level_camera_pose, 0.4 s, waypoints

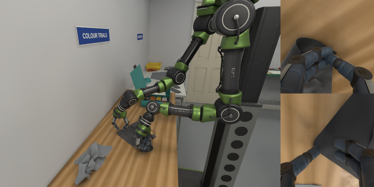R -134 595 822, 0 100 -1, 100 0 -2, 23, tips 0 -21 146, 12 20 147, -12 20 147. L 14 592 640, 0 100 0, -79 0 -61, 0, tips 0 4 143, 12 0 145, -12 -3 146. Base. Camera 1494, 0 38 92, 100 0 0
R466649455500600499600500498023t500500500i500500500m500500500 L503648410500600500421500439000t500500500i500500500m500500500 B500500500

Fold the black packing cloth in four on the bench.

R466652455500600499600500498023 L504648410t500484491i500512493m500514492
